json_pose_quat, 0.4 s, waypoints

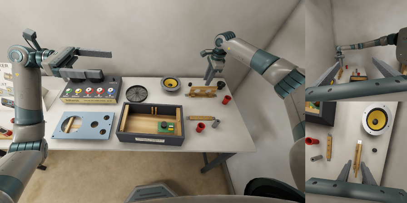R 703 -412 150, 0 1 -100, 99 -15 -1, 38. L 540 117 441, -13 -99 -7, -98 12 13, 128. Base. Camera 132 -9 724, 61 -7 -79, -11 -99 0
{"right": {"position": [0.703, -0.412, 0.150], "rotation": [0.006, -0.757, -0.653, -0.003], "gripper": 0.038}, "left": {"position": [0.540, 0.117, 0.441], "rotation": [0.542, 0.516, -0.518, 0.413], "gripper": 0.128}, "base": [0.000, 0.000, 0.000]}

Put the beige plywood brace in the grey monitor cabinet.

{"right": {"position": [0.711, -0.420, 0.081], "rotation": [-0.001, -0.750, -0.662, 0.001]}, "left": {"position": [0.540, 0.117, 0.442], "rotation": [0.542, 0.516, -0.519, 0.414]}}
